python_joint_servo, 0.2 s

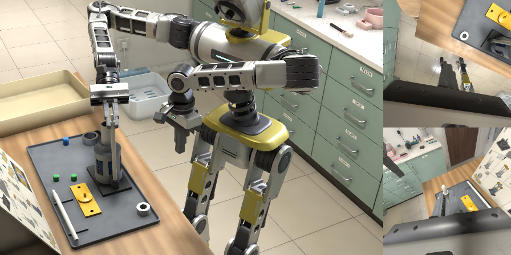R joints 99 73 -106 127 -98 23 6, 451 -140 1083, 54 68 -50, 78 -62 0, 10. L joints 121 25 -114 104 -65 76 -122, 408 76 1080, 0 1 -100, -21 -98 -1, 0. Torso joints 463. Camera 1332 833 1909, -66 -52 -54, -64 77 4
right.servo_j([1.727, 1.270, -1.852, 2.220, -1.714, 0.398, 0.112])
right.gripper.move(0.010)
left.servo_j([2.112, 0.432, -1.984, 1.809, -1.130, 1.326, -2.132])
left.gripper.move(0.000)
torso.move(0.463)

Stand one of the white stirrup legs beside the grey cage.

right.servo_j([1.766, 1.265, -1.925, 2.216, -1.737, 0.363, 0.125])
right.gripper.move(0.000)
left.servo_j([2.113, 0.432, -1.982, 1.807, -1.128, 1.329, -2.133])
torso.move(0.462)
